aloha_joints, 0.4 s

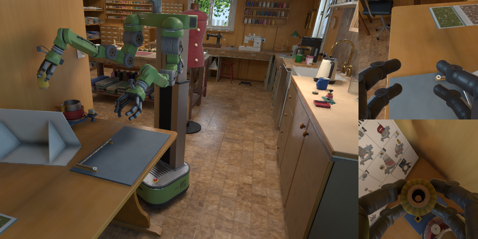R joints -13 34 70 15 18 -105 147, 742 -120 352, 54 -15 -83, -26 -96 1, 26, tips 19 -20 146, 18 22 146, -18 24 147, -18 -24 146. L joints 28 -32 96 49 29 -70 97, 607 438 275, 78 25 -57, 30 -95 -1, 45, tips 18 30 147, 18 -30 147, -18 -30 146, -18 30 146. Torso joints 692. Base. Camera 1182 1317 706, -67 -63 -40, -70 72 5
[0.497, -0.554, 1.669, 0.864, 0.512, -1.213, 1.698, 0.35, 0.018, 0.030, 0.147, 0.018, -0.030, 0.147, -0.018, -0.030, 0.146, -0.018, 0.030, 0.146, -0.218, 0.587, 1.213, 0.256, 0.306, -1.834, 2.570, 0.21, 0.019, -0.020, 0.146, 0.018, 0.022, 0.146, -0.018, 0.024, 0.147, -0.018, -0.024, 0.146, 0.692, 0.000, 0.000, 0.000]

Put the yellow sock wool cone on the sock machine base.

[0.500, -0.554, 1.668, 0.864, 0.516, -1.213, 1.694, 0.35, 0.018, 0.030, 0.147, 0.018, -0.030, 0.147, -0.018, -0.030, 0.146, -0.018, 0.030, 0.146, -0.221, 0.588, 1.213, 0.256, 0.304, -1.835, 2.572, 0.09, 0.018, -0.004, 0.139, 0.018, -0.002, 0.136, -0.018, -0.003, 0.137, -0.018, 0.002, 0.136, 0.692, 0.000, 0.000, -0.074]
